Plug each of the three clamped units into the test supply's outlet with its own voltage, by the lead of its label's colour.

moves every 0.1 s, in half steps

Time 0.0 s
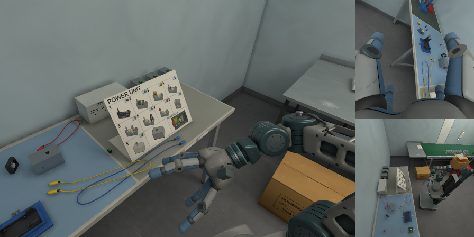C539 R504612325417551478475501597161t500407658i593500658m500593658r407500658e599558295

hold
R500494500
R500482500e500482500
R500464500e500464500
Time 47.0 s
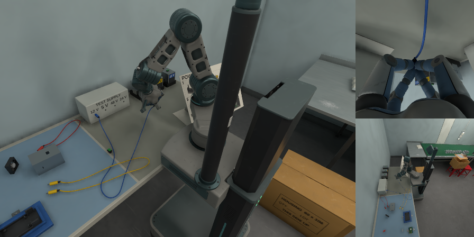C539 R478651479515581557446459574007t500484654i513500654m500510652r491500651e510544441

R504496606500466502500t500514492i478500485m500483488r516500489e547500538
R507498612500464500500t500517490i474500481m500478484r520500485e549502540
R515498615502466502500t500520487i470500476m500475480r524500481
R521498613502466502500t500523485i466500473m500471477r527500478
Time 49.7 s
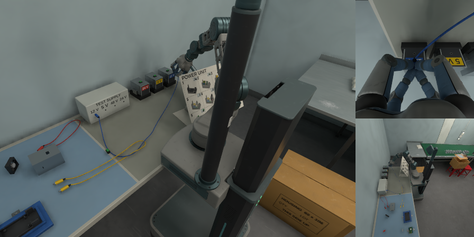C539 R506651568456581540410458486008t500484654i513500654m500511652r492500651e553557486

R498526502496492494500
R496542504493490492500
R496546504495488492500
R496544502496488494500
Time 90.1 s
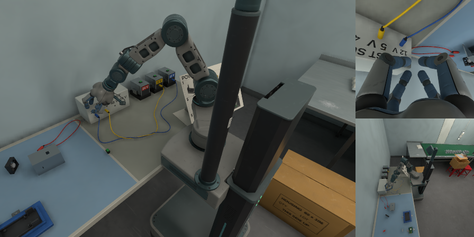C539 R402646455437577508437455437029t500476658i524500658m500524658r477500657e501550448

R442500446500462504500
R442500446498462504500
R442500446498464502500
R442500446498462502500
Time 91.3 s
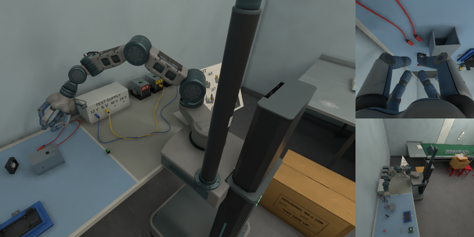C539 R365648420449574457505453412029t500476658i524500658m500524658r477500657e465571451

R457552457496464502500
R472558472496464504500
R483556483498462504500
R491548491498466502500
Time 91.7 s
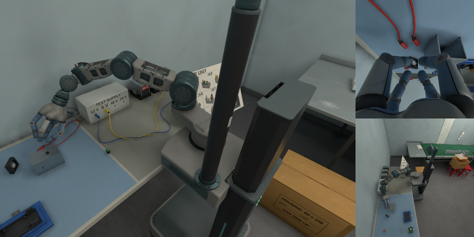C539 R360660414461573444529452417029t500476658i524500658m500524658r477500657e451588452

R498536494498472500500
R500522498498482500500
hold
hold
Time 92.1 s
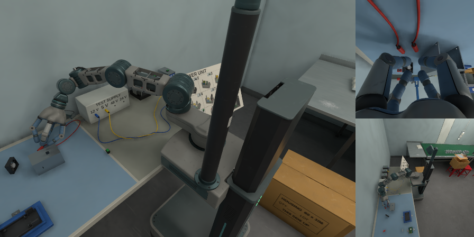C539 R360664414467572439538451422029t500476658i524500658m500524658r477500657e444597452

R500498502500500500500
R500500500
hold
hold
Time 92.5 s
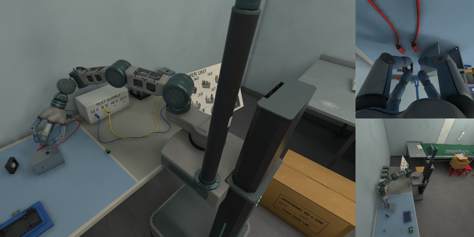C539 R360664414467572439538451422029t500476658i524500658m500524658r477500657e444598452

R500510498
R498522496500498500500
R498530494
R498534496500498500500
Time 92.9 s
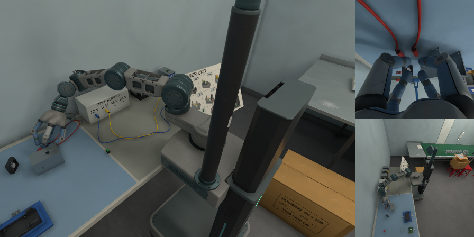C539 R360668413468572439539451422029t500476658i524500658m500524658r477500657e443600451

R500532498
R500528500
R500520500
R500514500
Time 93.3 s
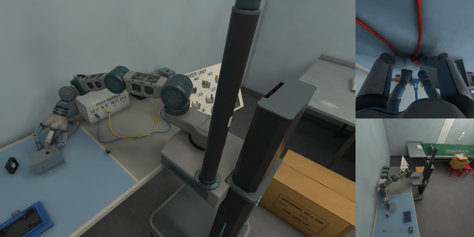C539 R360673413468572438539451422028t500477657i524500658m500524658r477500657e442604451

hold
R500506498500500500500
Rt500499500i499500500m500499500r501500500
Rt500507497i488500495m500487494r513500494
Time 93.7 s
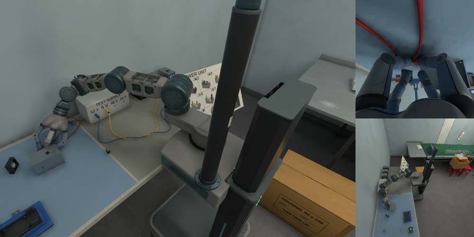C539 R359674413468572438539451422026t500478657i521500657m500523657r477500657e442605451

Rt500515493i477500488m500475487r524500487
Rt500519490i471500482m500470482r529500482
Rt500512494i482500490m500487493r513500493
Rt500509496i488500493m500494497r506500497
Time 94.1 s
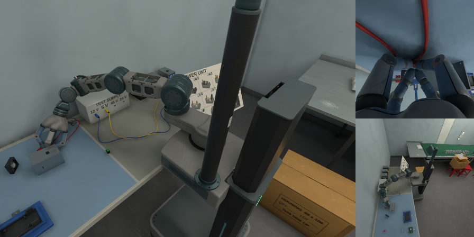C539 R359674412468572438539451422009t500482655i514500654m500509652r490500651e442605450

R500500502i488500494m500493497r507500497
Rt500512494i485500491m500490494r510500494
Rt500513494i484500491m500489493r511500494
Rm500488493
Ri483500491r511500494
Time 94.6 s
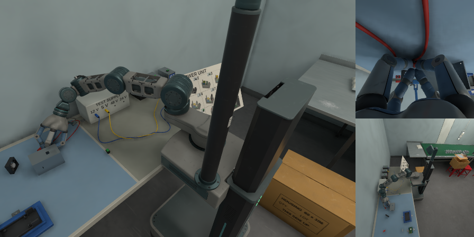C539 R359674413468572438539451422009t500482656i514500654m500510652r490500652e442605451

hold
hold
hold
hold
R498484502500510500500
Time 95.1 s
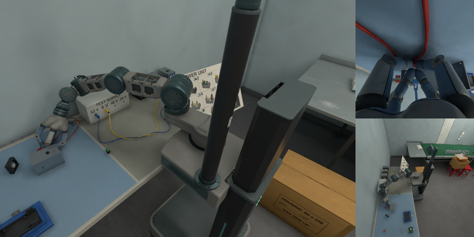C539 R360674413468572438539451422009t500482656i514500655m500509652r490500652e442605451

R498466502502520500500
R500444506502528500500t500515492i481500488m500486491r514500491
R505432510502534498500t500518490i476500484m500481487r519500488
R518420521502538498500t500515492i481500488m500486491r514500491e568404499
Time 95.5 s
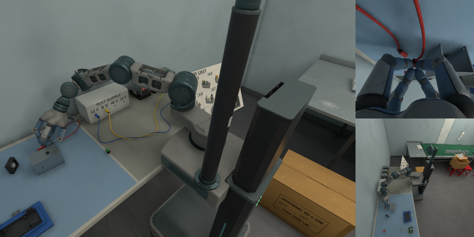C539 R359664414458573446524451416008t500482656i514500654m500509652r491500652e450590451

R539416531502538498500t500518490i477500485m500482488r518500488e584402501
R563434541502538498500t500521488i472500481m500477484r522500484e594406503
R582462544502538498500t500524485i468500476m500473479r526500480e600414500
R592484545504538496500t500527483i465500472m500470476r529500476e602426496
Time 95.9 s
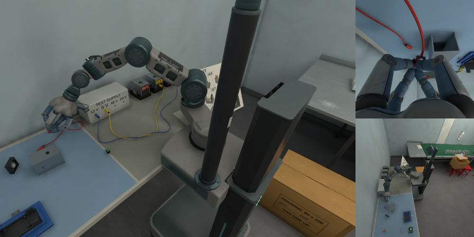C539 R370651422445574461499452412007t500483655i513500654m500509652r491500652e469571451

R596494547502538496500t500529480i462500467m500467471r532500471e600440496
R596500547502538496500
R596502547502536496500r532500472
R594502549502536496500t500526482
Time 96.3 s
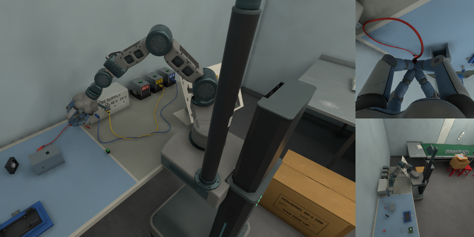C539 R388650432439575476476453415005t500485654i513500654m500508652r492500651e489559450

R590502553502538496500
R585502562502538496500
R581502566500538494500
R576502572500538494500
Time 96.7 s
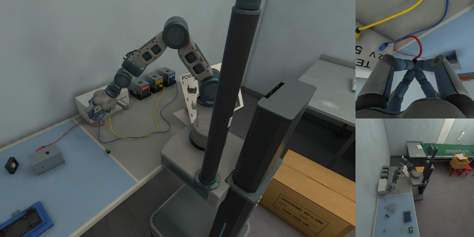C539 R406650444436576494453454424005t500485654i513500654m500508652r492500651e503552449

R568500577500538496500
R562500581500538496500
R563502583500538496500
R561500586500538496500t500524485i465500472m500471476r529500477
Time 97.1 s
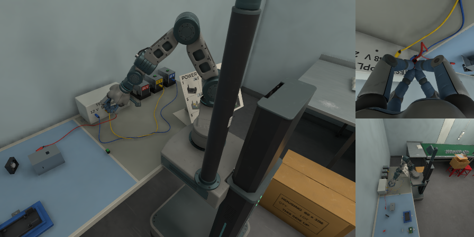C539 R421650461438578510433455440005t500485654i513500654m500508652r492500651e513548450

R561500586500538496500t500523485i466500472r528500477e533494507
R559500588500538496500t500518489i472500480m500478483r522500484e533500507
R555500588500538496500t500513493i479500486m500485489r515500490
R538500579500538496500t500510495i484500490m500489493r510500493
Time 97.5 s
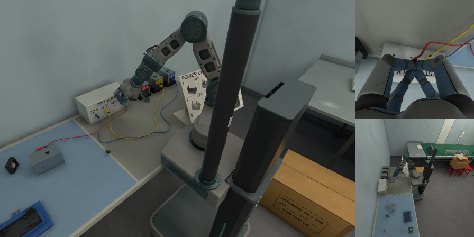C539 R434650480445579526419457461005t500485654i513500654m500509652r492500652e519547452

R521500567500538496500t500512494i481500488m500486491r513500492
R502500548500532498500
R490500531500526500500
R489500515500516500500t500510495i484500490m500488493r511500493
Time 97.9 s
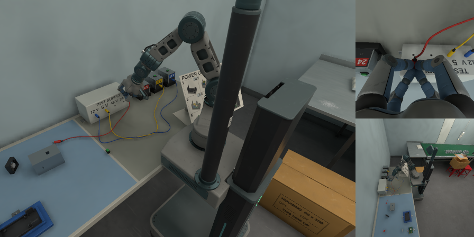C539 R438650493455581539411458485006t500484654i513500654m500509652r491500652e516548453

hold
hold
hold
hold
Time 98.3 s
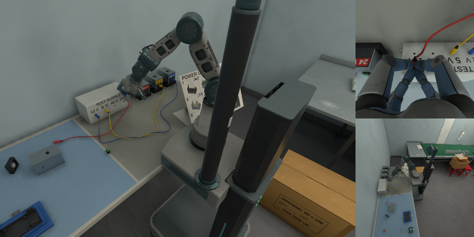C539 R437650494456581540410458487006t500484654i513500654m500509652r491500652e515549453

R498514500498496498500
R498528502496492494500
R496540504496488494500
R496546504496484494500
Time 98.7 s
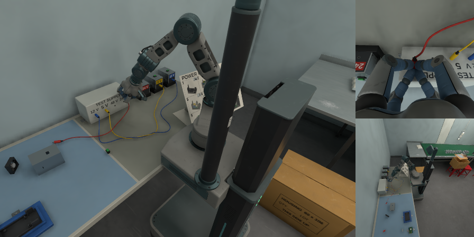C539 R436655494457583536410460484006t500484654i513500654m500509652r491500652e512550455

R498544504496486494500t500512494i481500488m500486491r514500491
R498538506496490494500
R494528504t500511495i484500490m500488493r512500493
R494518504
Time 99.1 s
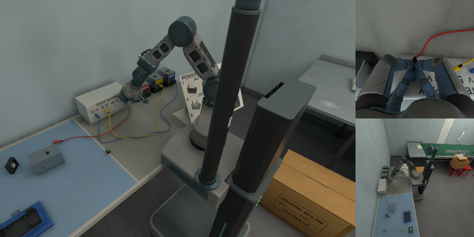C539 R436663495457585531410463478006t500485655i513500654m500509652r491500652e508554459

R494508504
R496502504
R494500506
R494498506
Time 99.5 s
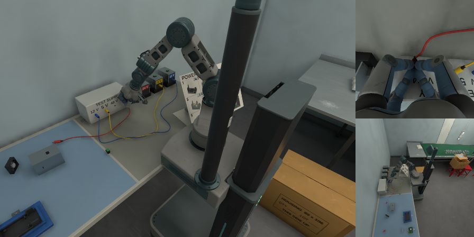C539 R435665496457585531410463478006t500485655i513500654m500510652r491500652e507555460

R492498507
R492498505
R492496505504498506500t500514492i479500486m500483489r516500489
R492492505509498511500t500517490i474500482m500479485r520500485
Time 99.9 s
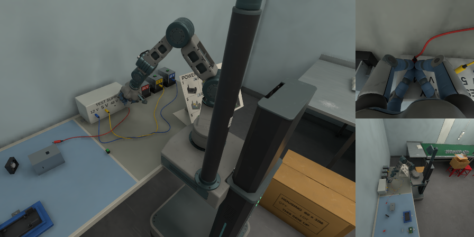C539 R434665497457585531410463478006t500485655i514500654m500510653r491500652e506555460

R494486504513498515500t500520488i470500478m500475481r524500482
R496486504513500515500t500523485i467500474m500471477r528500478
R496490504513500515500t500526482i463500469m500468473r531500473
R494492504513500513500t500527481i462500467m500467471r532500472
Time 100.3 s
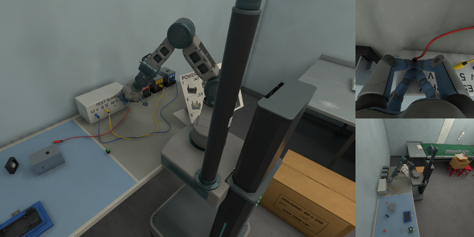C539 R434663497448577538414456474006t500484655i513500654m500509652r492500652e507555458

R490492507
R489492509
R487492513502500504500
R487492511
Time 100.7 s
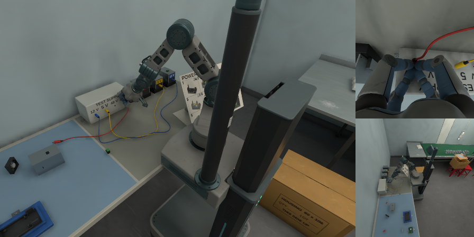C539 R433663498447574540415454472006t500484655i513500654m500509652r492500652e507556457

R489492511
R487490513
hold
hold
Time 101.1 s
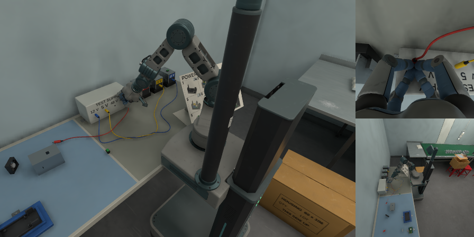C539 R433663498447575540415455472006t500484655i513500654m500509652r492500652e507556458

R492492507
R498496502
R502496500
R504498498
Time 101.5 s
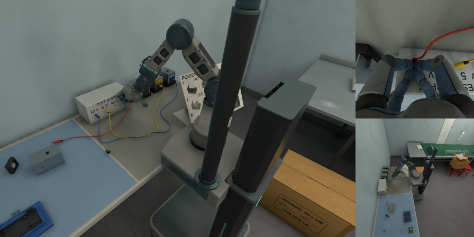C539 R433663498446574540416454472006t500484655i513500654m500509652r492500652e507556457

hold
hold
R500498500
R498498502t500527481
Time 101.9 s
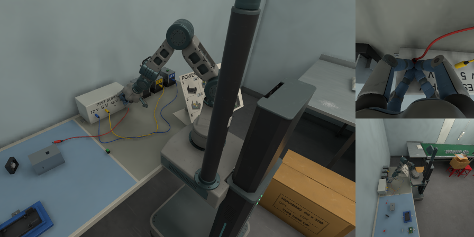C539 R433663498446573541416453472006t500484655i513500654m500509652r492500652e507556457

Rt500520487i471500478m500476481r523500482
Rt500505497i492500495m500497498r502500498
R498498502t500494502i508500503m500513505r487500505
Rt500492502i511500503m500514505r485500505
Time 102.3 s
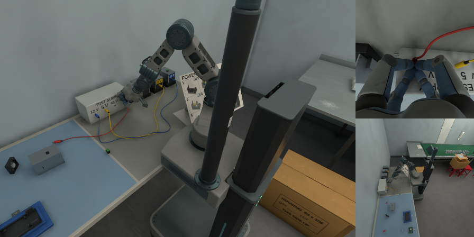C539 R433663498446573541416453472010t500483655i514500654m500512653r490500652e507556457

Rt500491503i512500503r486500505
R496498504t500493503i509500503m500511504r485500506
R500490502t500499501i502500501m500511504r485500506
R504478500m500512504r483500506e520490494
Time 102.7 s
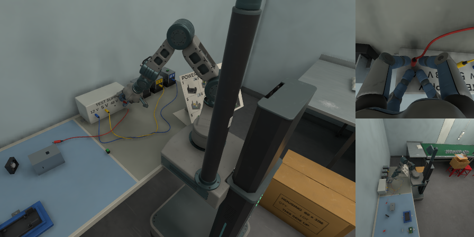C539 R433662497446574541416454472026t500474658i525500658m500519655r485500654e507555457

R508460495498500498500t500502499m500511504r483500506e539480491
R509446491494500494500m500509503r483500505
R509444491491500493500r486500505
R507456491489500493500m500498500
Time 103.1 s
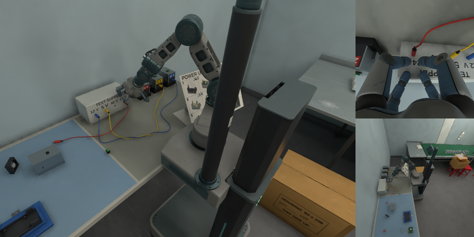C539 R436653495448576538415455474034t500476658i524500658m500529659r472500659e516550455

R504474496494498494500m500495499
Rm500495498r497500501
Rr506500499
Rm500498499r509500497
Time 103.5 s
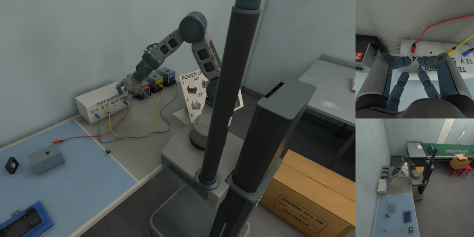C539 R436650495450579536414456474030t500476658i524500658m500524658r468500660e518548455

Rr509500497
R500494494500498500500
R501486484500492500500
R492482471500486500500
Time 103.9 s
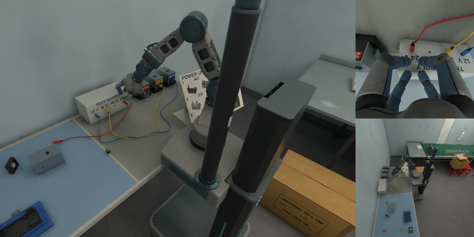C539 R436648493449579534414456472029t500476658i524500658m500524657r476500658e519548455

R475484456498482498500
R449490444498480498500
R433494435500478500500
R424496430500478500500
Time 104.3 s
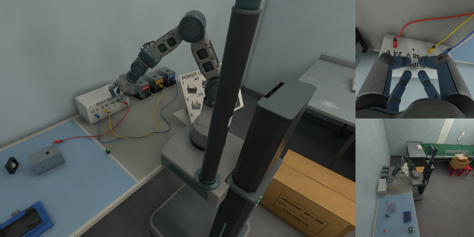C539 R427646482445579526419457461029t500476658i524500658m500524657r476500658e516547453

R422498430500478500500
R422500432500478500500
R422500432500478498500
R420498430500478500500
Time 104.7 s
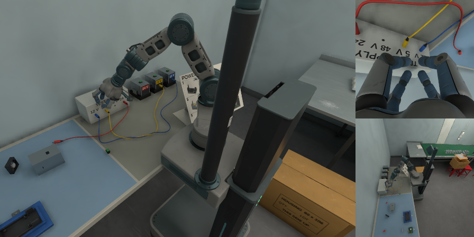C539 R411646467442580517426457448029t500476658i524500658m500524657r476500658e505550450

R422500430498478500500
R422500432500478500500e445524486
R422498432500478500500e449528486
R422500430500478500500
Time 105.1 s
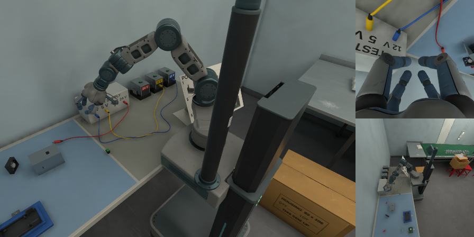C539 R396646455441580509433458438029t500476658i524500658m500524657r476500658e493555447

R422500430500478500500
R420502430500478500500
R420506432500478500500
R427520437500478500500
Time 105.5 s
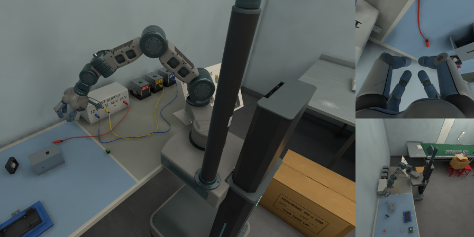C539 R377646438441581498445458428029t500476658i524500658m500524657r476500658e480561444

R433542443500478500500
R446560456498478500500
R464566477498478500500
R481558493500480502500
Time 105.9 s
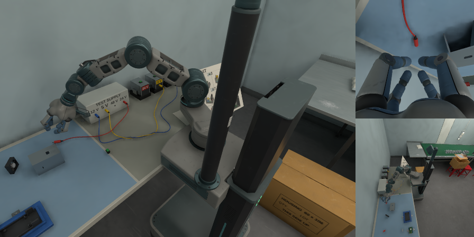C539 R366657428443581489457459420029t500476658i524500658m500524657r476500658e466570442

R492544499500484502500
R498526498500488502500
R500512502
hold
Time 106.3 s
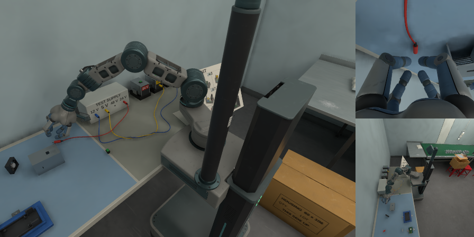C539 R365664428443581484465459416029t500476658i524500658m500524657r476500658e464575443

hold
hold
R500510498
R500522496
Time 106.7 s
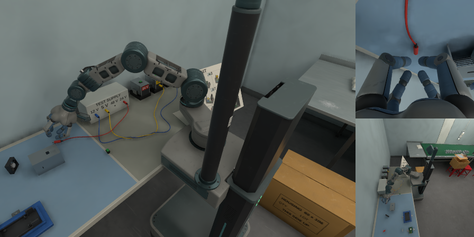C539 R365664428443581484465458416029t500476658i524500658m500524657r476500658e463575443

R498530494
R498532496500498500500
R500530498
R500528500
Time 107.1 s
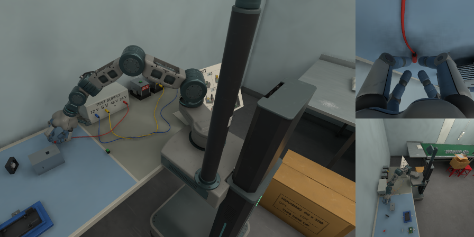C539 R364672427443581483465458416029t500476658i524500658m500524657r476500658e461579443

R500522500
R500514500
R500506500
hold
Ri499500500r501500500
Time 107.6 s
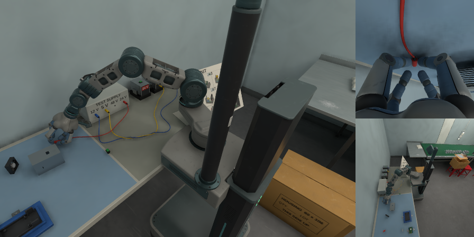C539 R364674427443581483465458416028t500477657i523500657m500524657r476500658e460580443

Rt500509497i486500494m500486494r515500494
Rt500517491i473500485m500473485r528500485
R500502500t500522488i468500479m500467479r533500479
Rt500514492i480500488m500484490r516500490
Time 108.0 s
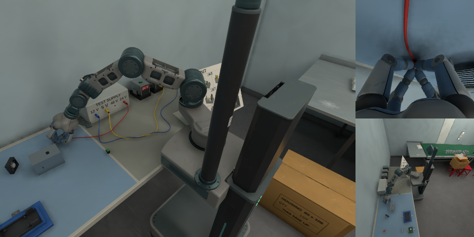C539 R364674427443581483465458416007t500484654i513500654m500509651r492500651e460580443

Rt500507497i489500494m500494497r505500497
Rt500506498i490500495m500495498r505500498
Rt500508497i487500493m500491496r508500496
Rt500509496i485500491m500489494r510500494
